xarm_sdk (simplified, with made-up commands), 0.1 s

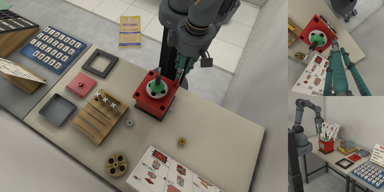R 401 143 259, 0 0 -100, -100 0 0, 32. Base. Camera 755 191 754, -35 -21 -91, -50 86 -1
arm.set_servo_cartesian([400.5, 143.3, 259.1, -179.8, 0.2, -90.2])
arm.set_gripper_position(216)
base.move(0.0, 0.0, 0.0)

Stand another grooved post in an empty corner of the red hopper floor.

arm.set_servo_cartesian([401.8, 141.4, 288.6, -179.9, 0.2, -90.2])
